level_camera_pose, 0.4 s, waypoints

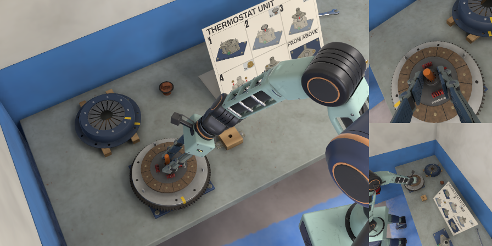R -116 1151 665, -59 81 -4, -6 0 100, 33. Base. Camera 1254, -5 82 57, 100 6 0
R471788416441581496494500600033 B500500500

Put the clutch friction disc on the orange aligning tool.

R471790416441581496494500600020
